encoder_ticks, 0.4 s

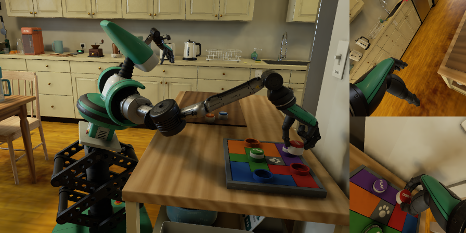R joints 128 81 -77 57 74 -80 1, 531 -699 957, 0 0 -100, 89 -46 0, 36, tips 15 20 124, 24 72 125, 6 71 125, -10 42 56, -22 42 51. L joints 109 76 -39 91 64 -109 29, 510 510 1058, 0 0 -100, -87 -49 0, 96, tips 15 12 123, 21 -106 124, 4 -106 125, -12 -107 122, -28 -104 102. Torso joints 90. Base. Camera -79 -1268 1284, 33 89 -32, 94 -34 2
3502,2966,1174,2699,2895,1143,2056,36,15,20,124,24,72,125,6,71,125,-10,42,56,-22,42,51,3289,2914,1602,3086,2781,807,2376,96,15,12,123,21,-106,124,4,-106,125,-12,-107,122,-28,-104,102,90,0,0,2048

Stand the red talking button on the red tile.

3486,2947,1187,2592,2906,1174,1974,21,17,36,120,23,62,123,6,62,122,-10,42,56,-21,41,51,3290,2914,1602,3086,2781,806,2376,96,15,12,123,21,-106,124,4,-106,125,-12,-107,122,-28,-104,102,90,0,0,2048
